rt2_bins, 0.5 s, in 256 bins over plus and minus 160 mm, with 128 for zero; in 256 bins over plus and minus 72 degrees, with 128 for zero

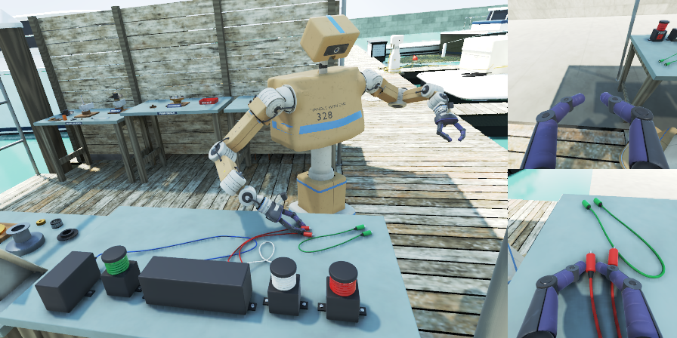R 311 -365 873, 53 63 -56, 76 -65 0, 13, tips 0 -17 147, 0 12 147. L 404 370 1069, 72 -51 -47, -58 -81 -1, 23, tips 0 20 146, 0 -19 146. Base. Camera 1090 -943 1562, -81 42 -41, 49 87 -8

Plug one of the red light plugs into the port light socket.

0 130 128 133 128 128 127 255 128 152 111 128 98 100 128 128 128 128 128 128 210 128 128 128 128 128 128 128 128 128
